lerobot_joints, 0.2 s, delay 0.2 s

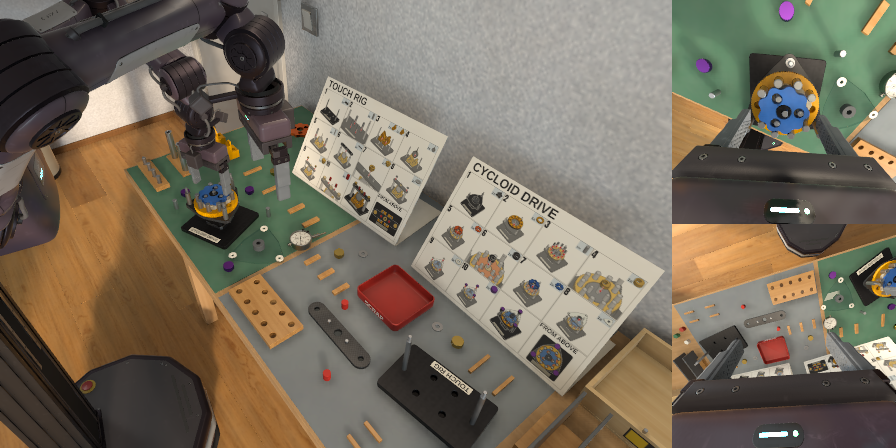R joints -31 146 46 95 -83 45 135, 484 -242 400, 0 0 -100, 0 100 0, 110. L joints 104 32 -114 108 -71 5 19, 440 118 137, 1 1 -100, 56 -83 0, 86. Torso joints 781. Base. Camera 300 -854 869, 33 65 -68, 89 -45 0
{"right_j1.pos": -31.3, "right_j2.pos": 146.2, "right_j3.pos": 46.2, "right_j4.pos": 95.2, "right_j5.pos": -83.3, "right_j6.pos": 44.8, "right_j7.pos": 135.3, "right_grip.pos": 100, "left_j1.pos": 103.8, "left_j2.pos": 31.5, "left_j3.pos": -114.3, "left_j4.pos": 108.1, "left_j5.pos": -70.6, "left_j6.pos": 5.4, "left_j7.pos": 19.0, "left_grip.pos": 79, "t1.pos": 781.1, "forward.pos": 0.0, "left.pos": 0.0, "turn_left.pos": 0.0}

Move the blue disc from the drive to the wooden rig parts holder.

{"right_j1.pos": -31.3, "right_j2.pos": 146.2, "right_j3.pos": 46.2, "right_j4.pos": 95.2, "right_j5.pos": -83.3, "right_j6.pos": 44.8, "right_j7.pos": 135.3, "right_grip.pos": 100, "left_j1.pos": 100.7, "left_j2.pos": 31.2, "left_j3.pos": -115.6, "left_j4.pos": 106.4, "left_j5.pos": -68.3, "left_j6.pos": 3.0, "left_j7.pos": 17.8, "left_grip.pos": 79, "t1.pos": 781.1, "forward.pos": 0.0, "left.pos": 0.0, "turn_left.pos": 0.0}
